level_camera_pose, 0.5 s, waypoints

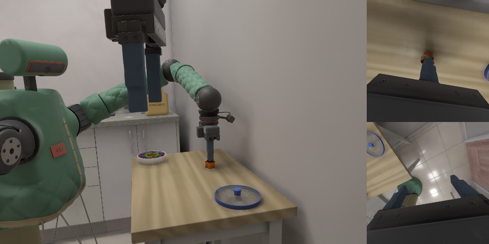R -49 21 336, 0 100 0, -5 0 -100, 110. L 85 278 857, 0 100 0, 10 0 -99, 0. Camera 316, -1 17 99, 100 5 0
R488505334500600500495500400110 L521569464500600500510500401000

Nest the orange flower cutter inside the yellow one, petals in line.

R488505334500600500496500400110 L521574464500600500510500401008
